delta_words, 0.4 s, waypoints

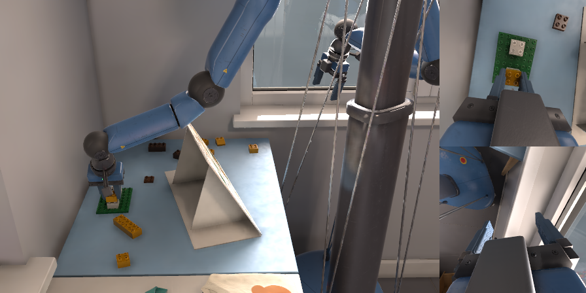R 370 606 1580, -17 97 17, -45 -23 86, 94. L -329 778 1181, -2 93 38, 100 0 7, 31. Base. Camera 1570, 0 47 88, 100 1 0

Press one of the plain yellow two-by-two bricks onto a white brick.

R right 0 L right 1 down 10 away 1 close 31 B500500500
